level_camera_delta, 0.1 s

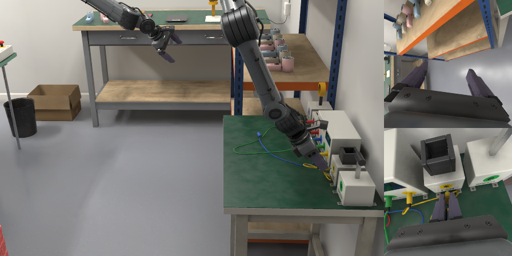R 421 775 1345, 61 79 -4, -6 0 -100, 11. L -91 576 2077, 57 71 42, -33 66 -68, 94. Base. Camera 833, -1 42 91, 100 2 0

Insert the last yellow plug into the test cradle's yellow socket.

R506500499500500500489 L500500500 B500500500
